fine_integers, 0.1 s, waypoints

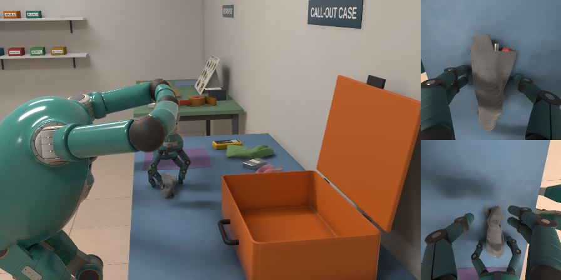R 419 -135 889, 0 0 -100, -100 0 0, 60, tips 0 -39 146, 12 38 147, -12 38 147. L 412 6 817, 1 0 -100, 100 1 1, 81, tips 0 50 145, 12 -48 147, -12 -49 146. Base. Camera 346 -1591 1419, 13 95 -27, 99 -14 -1
41876,-13527,88890,22177,-22252,53,5969,0,-3896,14553,1151,3796,14691,-1152,3769,14670,41171,570,81701,22031,22301,43,8108,0,4969,14549,1151,-4820,14678,-1151,-4877,14645,0,0,0

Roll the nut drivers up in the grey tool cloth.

41799,-13531,88879,22195,-22280,1,5975,0,-3864,14592,1151,3718,14661,-1152,3845,14707,41168,545,81608,21987,22247,127,8149,0,4969,14536,1152,-4920,14678,-1152,-4818,14700,17,36,-3
